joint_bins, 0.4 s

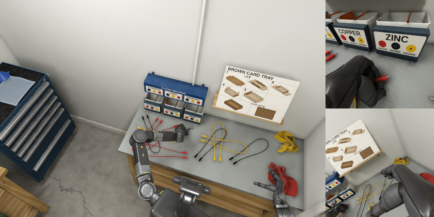R joints 110 88 -58 123 -77 56 -93, 426 -263 374, 31 85 -42, 94 -34 0, 96, tips 15 -12 123, 21 106 124, 4 106 125, -13 107 122, -28 104 102. L joints 109 50 -121 95 -136 55 -46, 645 308 -1, 41 -29 -87, -58 -82 1, 0, tips 18 -35 106, 19 -57 107, 7 -43 69, -10 -40 61, -21 -40 55. Torso joints 194. Base. Camera -239 -90 1602, 48 34 -81, 56 -83 -1

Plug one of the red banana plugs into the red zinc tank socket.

128 128 128 128 128 128 128 255 128 128 128 128 128 128 128 128 128 128 128 128 128 128 128 141 139 135 141 134 133 122 0 127 133 131 127 124 131 128 128 124 128 128 126 127 128 126 128 128 128 128
